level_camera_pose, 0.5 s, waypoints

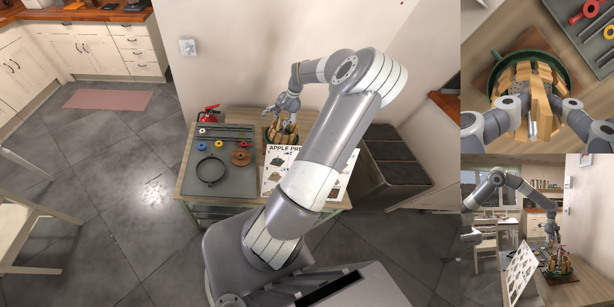R 271 670 692, -6 100 6, -68 -8 73, 10, tips 0 -17 175, 30 95 176, 0 16 177, -30 95 176. Base. Camera 908, 0 81 58, 100 0 0
R568668423494600506432492573010t500500500i500500500m500500500r500500500 B500500500

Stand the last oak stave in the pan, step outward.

R596678425494600504418492556000t500518492m500473487r500501499
